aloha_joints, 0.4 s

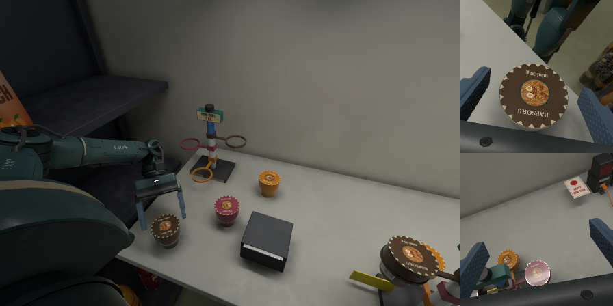R joints 126 85 -96 123 -103 68 37, 474 -351 1296, 82 6 -57, 8 -100 0, 110. L joints 57 76 -87 75 -48 97 -136, 294 407 942, -46 -68 -57, -82 57 -1, 96. Torso joints 490. Base. Head 35 36. Camera 101 50 1433, 66 46 -59, 57 -82 0
[0.987, 1.318, -1.518, 1.305, -0.832, 1.689, -2.369, 0.87, 2.201, 1.478, -1.672, 2.154, -1.790, 1.192, 0.654, 1.00, 0.490, 0.000, 0.000, 0.000, 0.613, 0.629]

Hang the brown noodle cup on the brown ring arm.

[0.936, 1.293, -1.531, 1.297, -0.833, 1.630, -2.401, 0.87, 2.201, 1.479, -1.672, 2.154, -1.790, 1.192, 0.653, 1.00, 0.490, 0.000, 0.000, 0.000, 0.612, 0.629]
